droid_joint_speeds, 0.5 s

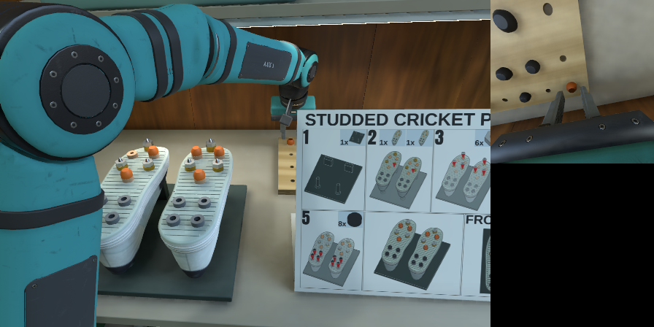R joints 44 16 93 10 55 -31, 664 -540 48, 30 -9 -95, 30 95 0, 31. Base. Camera -83 -265 478, 82 -15 -55, -21 -98 -5

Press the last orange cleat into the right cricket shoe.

[0.00, 0.02, 0.02, 0.00, -0.04, 0.00, 0.72, 0.000, 0.000, 0.000]
